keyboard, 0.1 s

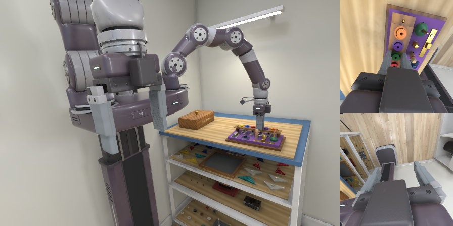R -63 90 261, 0 100 0, -66 0 -75, 94. L 450 325 839, 1 100 1, -65 1 -76, 28. Base. Camera 405, -3 23 97, 99 11 0

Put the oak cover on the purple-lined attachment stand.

L> r2 z6
